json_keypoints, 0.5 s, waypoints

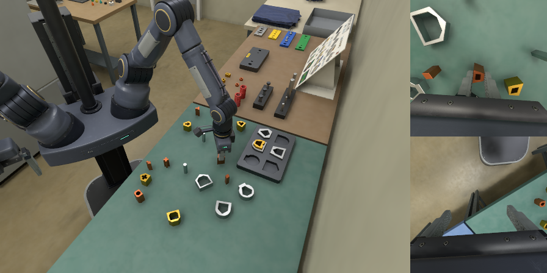R 352 -273 240, 0 0 -100, 0 100 0, 110. L 458 335 47, -1 0 -100, -90 43 0, 22. Base. Camera 950 -57 807, -58 38 -72, 55 83 -1
{"right": {"points": [352.2, -272.9, 359.7, 352.0, -337.8, 239.6, 352.0, -207.8, 239.7]}, "left": {"points": [458.9, 334.8, 167.3, 439.4, 343.5, 47.4, 477.2, 325.7, 47.2]}, "base": [0.0, 0.0, 0.000]}

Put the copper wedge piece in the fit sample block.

{"right": {"points": [352.5, -272.7, 359.6, 352.3, -337.6, 239.5, 352.3, -207.6, 239.6]}, "left": {"points": [460.1, 339.3, 198.4, 450.4, 343.9, 78.5, 469.2, 335.9, 78.4]}, "base": [0.1, -0.1, 0.000]}
